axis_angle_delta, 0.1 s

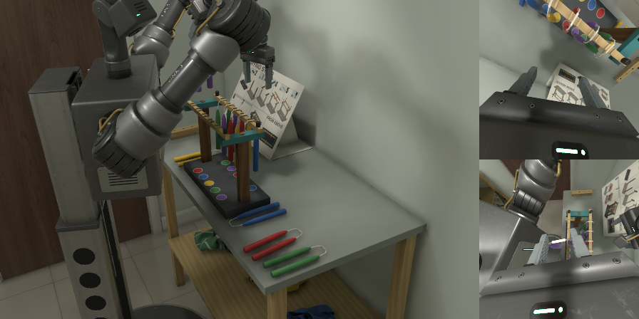R 266 155 545, -36 53 -77, 83 56 0, 42. L 443 278 341, 0 0 -100, -64 77 0, 82. Base. Camera 257 -1254 904, 6 87 -48, 99 -10 -4

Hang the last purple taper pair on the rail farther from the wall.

right position: 0.0 0.0 0.0; gripper: 3.3
left position: 0.0 0.0 0.0
base: 0.0 0.0 -5.5
